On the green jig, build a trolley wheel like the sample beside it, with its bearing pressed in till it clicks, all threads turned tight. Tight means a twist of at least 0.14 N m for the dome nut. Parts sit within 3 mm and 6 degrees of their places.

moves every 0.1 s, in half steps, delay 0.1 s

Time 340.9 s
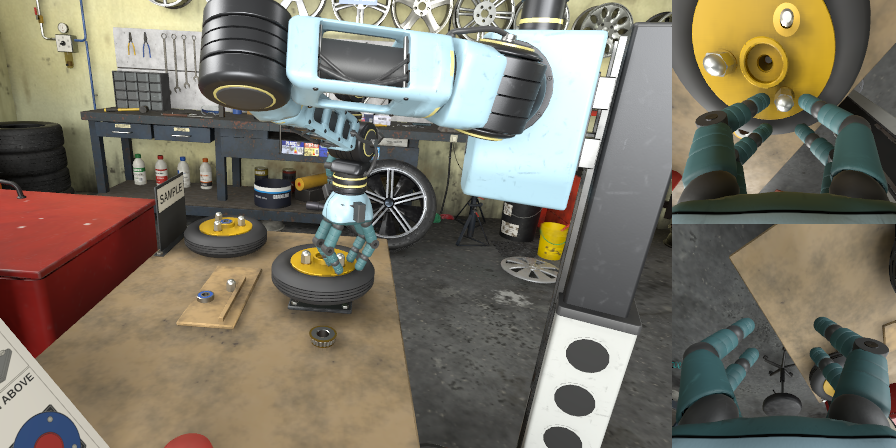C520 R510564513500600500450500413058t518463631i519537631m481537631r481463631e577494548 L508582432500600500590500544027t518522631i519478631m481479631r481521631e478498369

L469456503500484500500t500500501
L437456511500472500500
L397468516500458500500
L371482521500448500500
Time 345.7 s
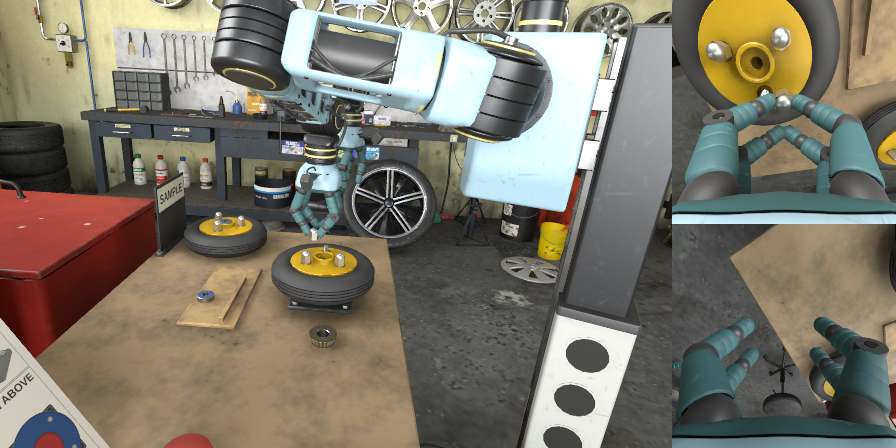C520 R510564513500600500450500413058t518463631i519537631m481537631r481463631e577494548 L496575456499600500403499523011t518513629i519486630m481495627r481505627e477493385

L523496507t500483492i500528484
L510498502502490499500
L504498498502498499500
hold
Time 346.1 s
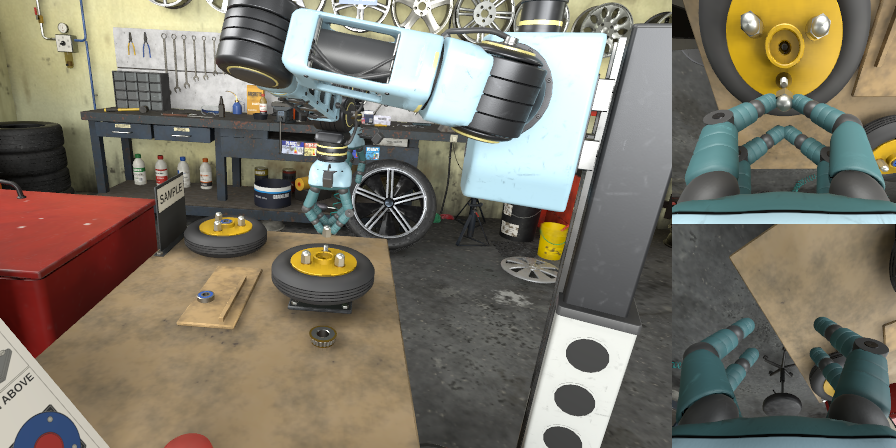C520 R510564513500600500450500413058t518463631i519537631m481537631r481463631e577494548 L500574458500600500400500507011t518513629i519486630m481495627r481505627e478493389

hold
L500508491
L500518485
L500526485
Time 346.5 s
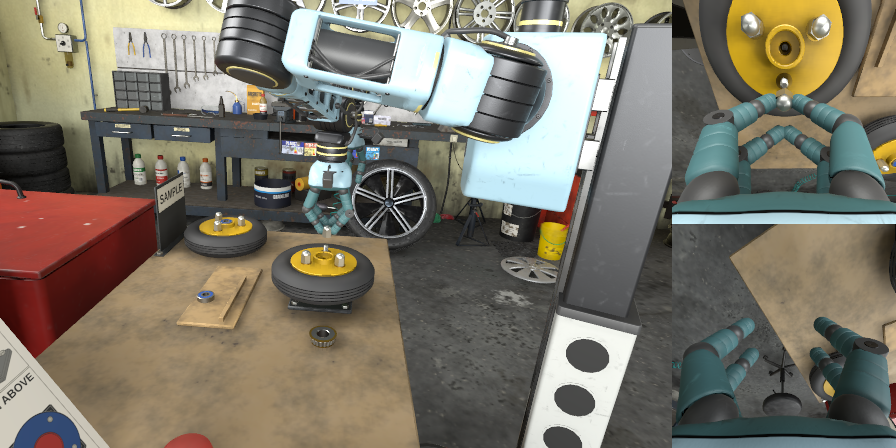C520 R510564513500600500450500413058t518463631i519537631m481537631r481463631e577494548 L500575457500600500400500508011t518513629i519486630m481495627r481505627e478493388

L500528491
L500526496
L501524497
hold
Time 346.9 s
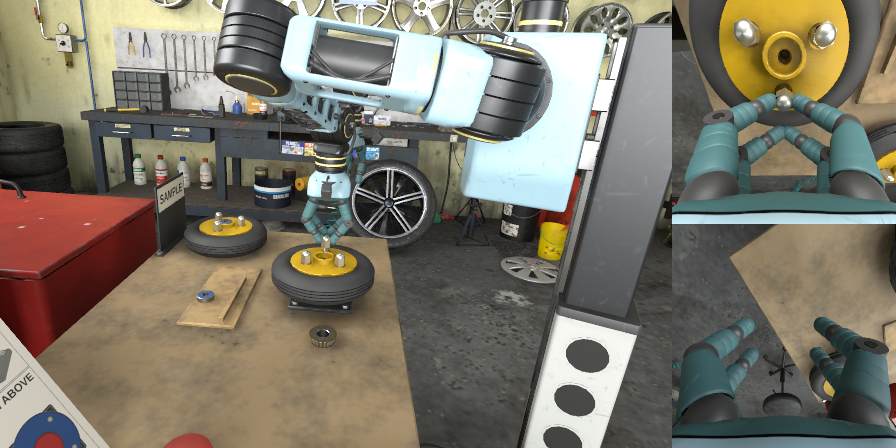C520 R510564513500600500450500413058t518463631i519537631m481537631r481463631e577494548 L500579456500600500400500508011t518513629i519486630m481495627r481505627e477495388

hold
hold
hold
L507502497500546500500
L515502495500592500500
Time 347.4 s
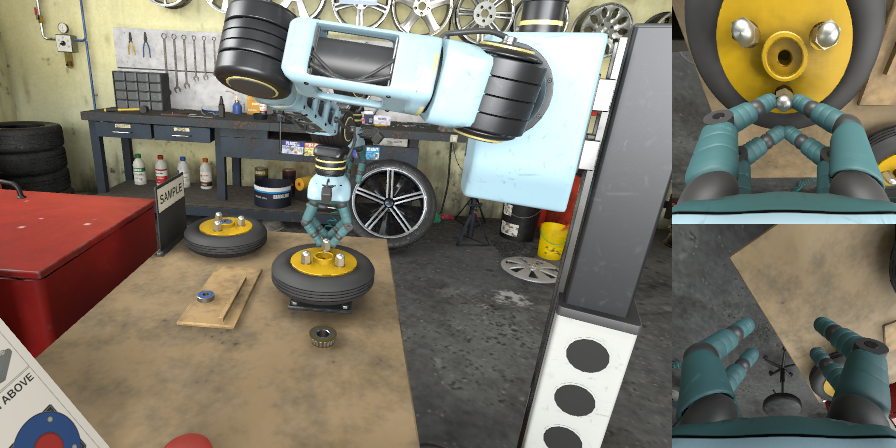C520 R510564513500600500450500413058t518463631i519537631m481537631r481463631e577494548 L500580456500600500400500508011t518513629i519486630m481495627r481505627e477496388

L520502491500628500500e500494500
L520502486500638500500
L516502482500642500500
L512502479500642500500
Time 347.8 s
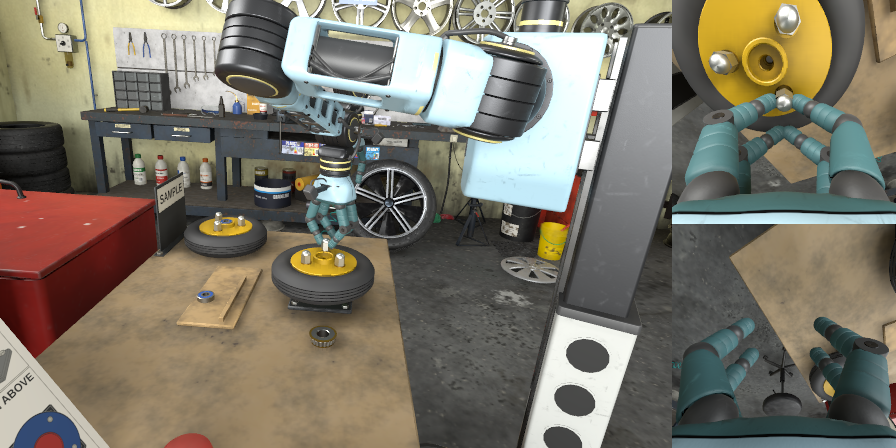C520 R510564513500600500450500413058t518463631i519537631m481537631r481463631e577494548 L502581455500600500423500563011t518513629i519487630m481495627r481505627e477495389

L509502476502644499500e499496483
L504502476502644499500e500494485
L500502476500642500500
L496502476500642500500
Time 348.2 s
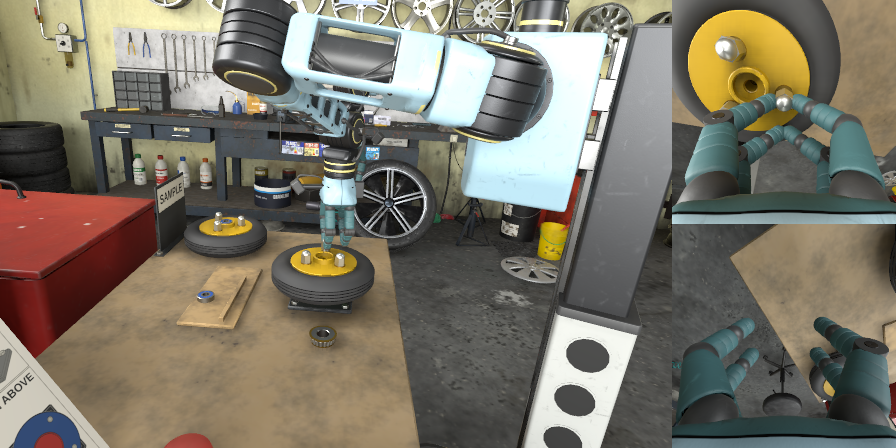C520 R510564513500600500450500413058t518463631i519537631m481537631r481463631e577494548 L504581451500600500495500600011t518513629i519487630m481495627r481505627e477495386

L490502478500642500500
L486502480500644500500
L484502483500642500500e501494482
L481502487500642500500e501494488
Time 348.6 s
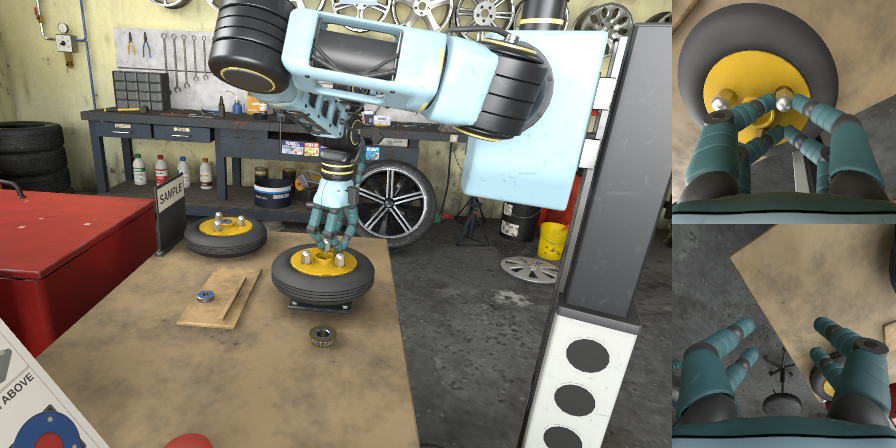C520 R510564513500600500450500413058t518463631i519537631m481537631r481463631e577494548 L503581448500600500571500571011t518513629i519487630m481495627r481505627e477494383

L479502492500642500500e501494488
L479502497500644500500e500498491
L478502501500644500500
L480500505498642501500
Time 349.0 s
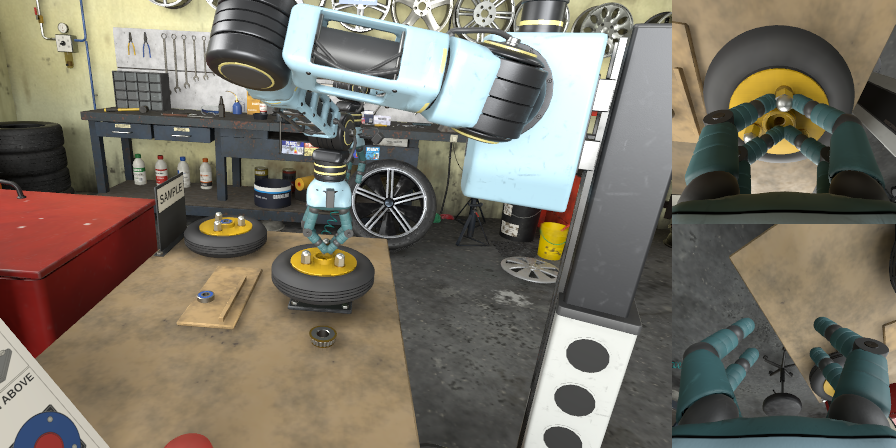C520 R510564513500600500450500413058t518463631i519537631m481537631r481463631e577495548 L499581447501600501599500485011t518513629i519487630m481495627r481505627e477493380

L483500510498642501500
L484500514499642503500e500498513
L488502517501642502500e500502520
L492502517501634502500e500500520
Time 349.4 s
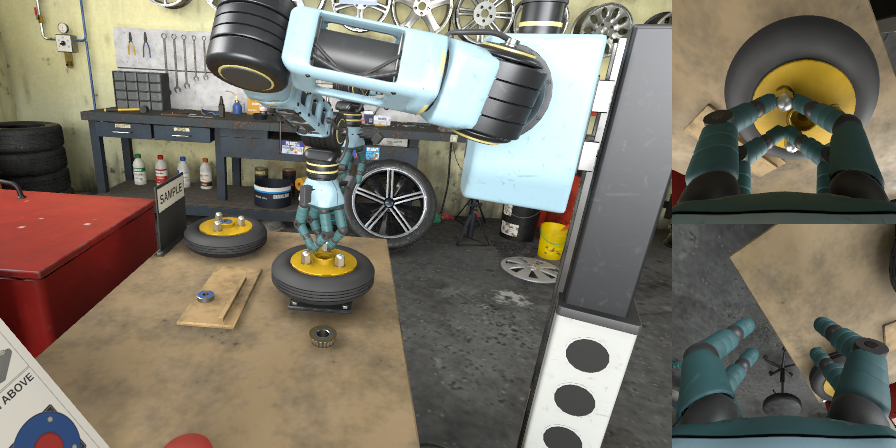C520 R510564513500600500450500413058t518463631i519537631m481537631r481463631e577494548 L496581449500600500555500417011t518513629i519487630m481495627r481505627e477493382

L495500513500596500500
hold
hold
hold
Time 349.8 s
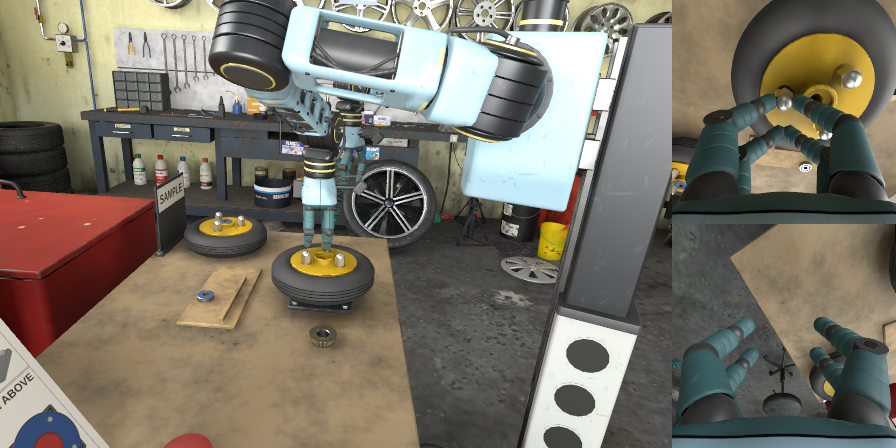C520 R510564513500600500450500413058t518463631i519537631m481537631r481463631e577494548 L495581451500600500507500400011t518513629i519487630m481495627r481505627e477493383

hold
Lt500487495i500522489m500514492r500485492
L501498497500496500500t500495498i500508497m500505497r500495497
Lt500501500i500499500m500499500r500501500
L500498496500488500500t500503500i500497500m500497500r500503500
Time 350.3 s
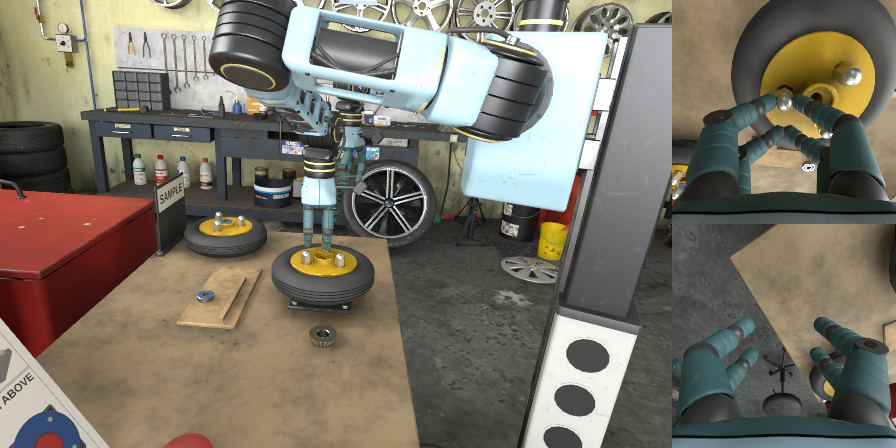C520 R510564513500600500450500413058t518463631i519537631m481537631r481463631e577494548 L495581451501600500506500400012t519514630i519486630m481494627r481506627e477493384

L502498490500452500500t500503500i500497500m500497500r500503500
L506498484500408500500
L511498480500374500500
L515498480500358500500t500499500e500494487
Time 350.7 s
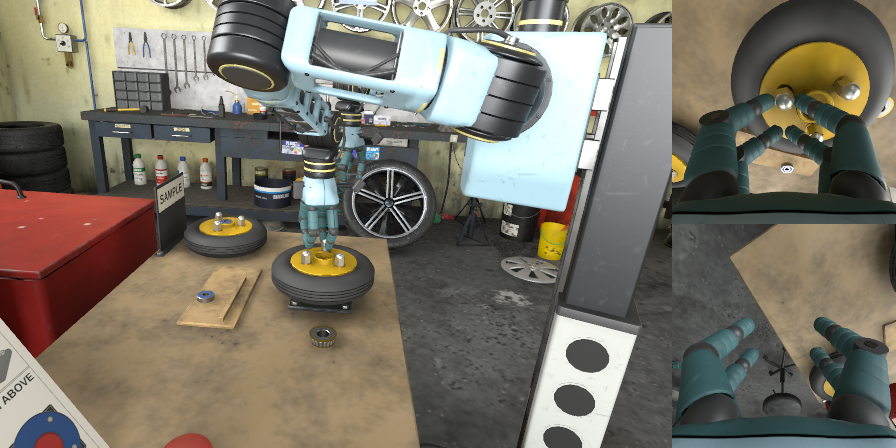C520 R510564513500600500450500413058t518463631i519537631m481537631r481463631e577494548 L495580449501600500538500408019t519517630i519483630m481491627r481509627e477493382

L519500483500354500500t500499500
L520500486500352500500m500497501r500503501
L523500492500352500500t500502500i500499500m500493502r500507502
L524498496500352500500t500503501i500498501m500491503r500508503e500500504
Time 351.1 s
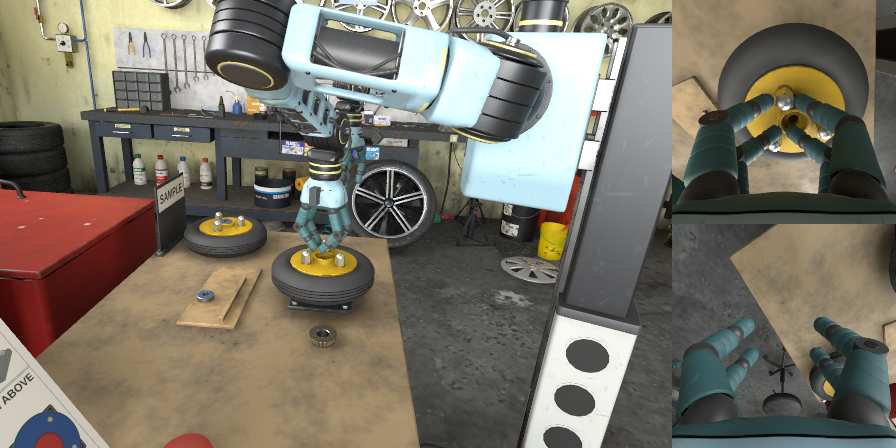C520 R510564513500600500450500413058t518463631i519537631m481537631r481463631e577494548 L498580447500600500595500468018t519517630i519482630m481490627r481511628e477493380

L524498500500352500500e500500511
L524498504500352500500r500504502e500500515
L522500510500352500500i500499500m500497501r500503501e500504520
L520500515500352500500t500501500i500499500m500497501r500503501e500504524
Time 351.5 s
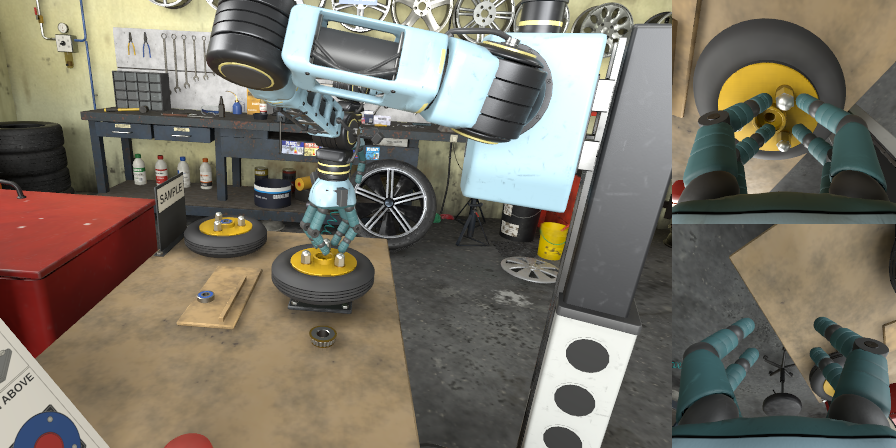C520 R510564513500600500450500413058t518463631i519537631m481537631r481463631e577494548 L502580447500600500585500552023t519520631i519481631m481482630r481517630e477493382

L515500518500352500500e500506524
L511500519502352499500e501506522
L505500522502352499500r500501500e501508522
L499500522502352499500e501506517
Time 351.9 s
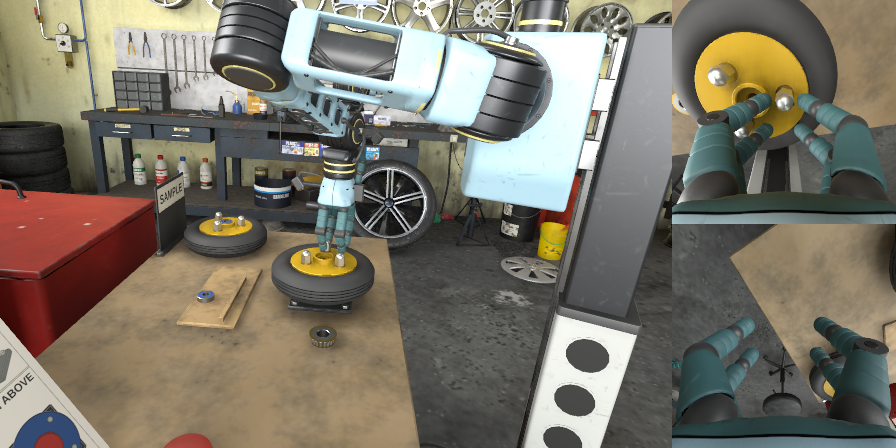C520 R510564513500600500450500413058t518463631i519537631m481537631r481463631e577494548 L504580450500600500515500599024t519520631i519480631m481480631r481520631e477494385

L495498522500352500500e500504515
L491498519500352500500e501508517
L488498517500352500500e500502509
L483500512500352500500
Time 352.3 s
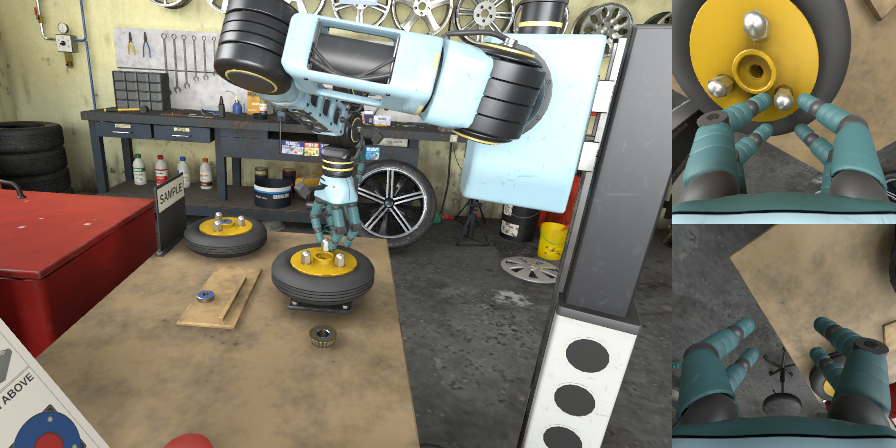C520 R510564513500600500450500413058t518463631i519537631m481537631r481463631e577495548 L503580454500600500434500575024t519520631i519480631m481480631r481520631e478494388

L479500507500352500500
L477500504500352500500
L477500497500352500500
L480500494500360500500e499502492
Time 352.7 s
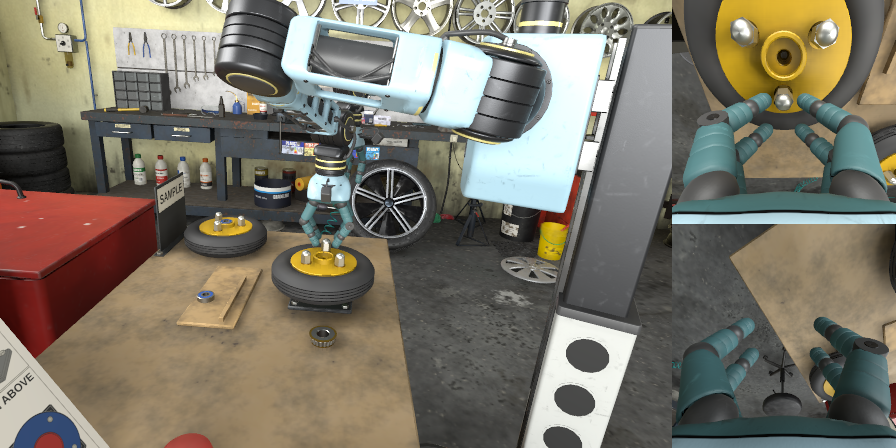C520 R510564513500600500450500413058t518463631i519537631m481537631r481463631e577494548 L499580456500600500400500497024t519520631i519480631m481480631r481520631e478495389

L486498493500400500500e499496494
L494498496500446500500
hold
hold
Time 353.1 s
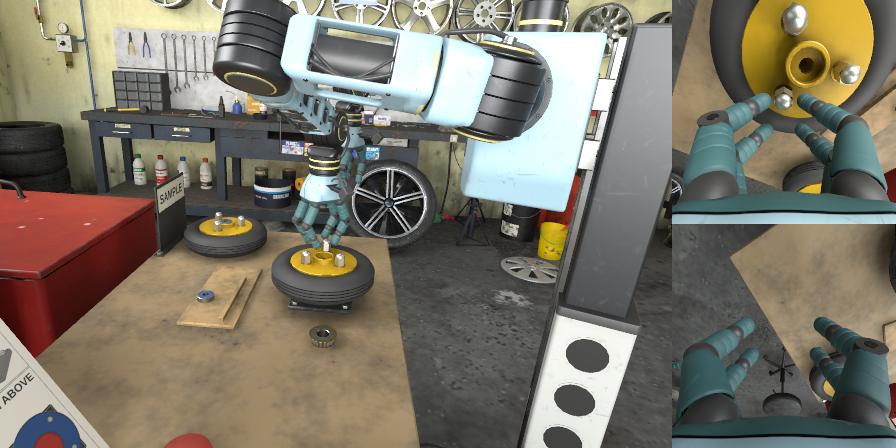C520 R510564513500600500450500413058t518463631i519537631m481537631r481463631e577494548 L497580455500600499416500446024t519520631i519480631m481480631r481520631e477495388

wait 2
L501500497501502502500t500496500i500504500m500504500r500495500
L503500497501504502500
L503500497500504500500t500496500i500504500m500504500r500495500
L504498498500512500500t500496500i500504500m500504500r500496500
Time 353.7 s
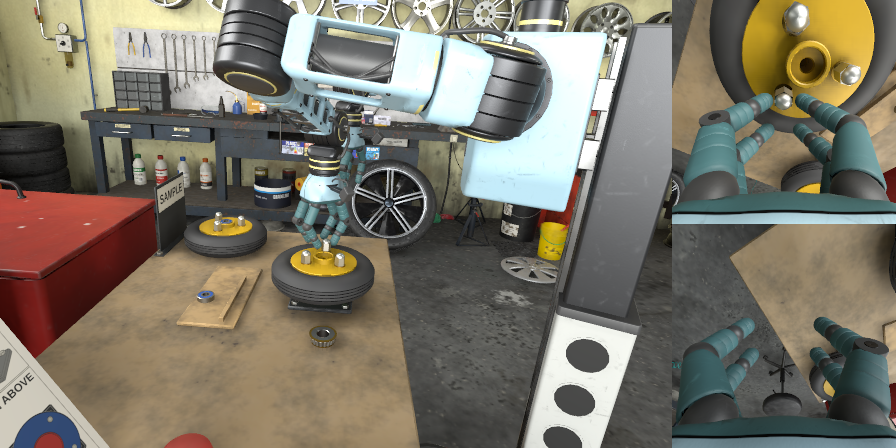C520 R510564513500600500450500413058t518463631i519537631m481537631r481463631e577494548 L497581455499600500416499446019t519518631i519482631m481482631r481517631e477495388

L510498502500548500500t500492497i500512495m500512495r500487495
L515498504500592500500t500482492i500527486m500527486r500473485
L521500502500624500500t500481490i500531483m500528484r500471483
L523498498500640500500i500529484m500520488r500480488
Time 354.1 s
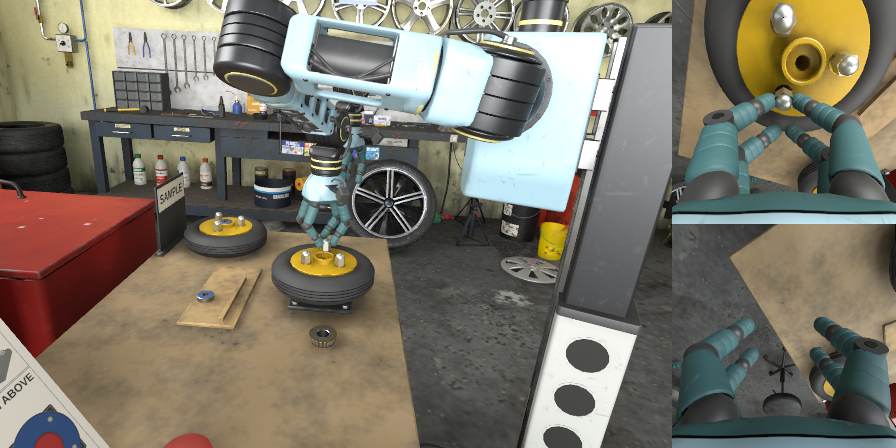C520 R510564513500600500450500413058t518463631i519537631m481537631r481463631e577494548 L498581455500600499406499467012t519514630i519486630m481493627r481505627e477495388

L524498494500644500500t500483492i500527486m500518490r500482490e501494502
L524498489500646500500e501494502
L521498484500646500500t500484493m500517491r500483490e500492496
L518498481500648500500i500526487r500483490e499496494
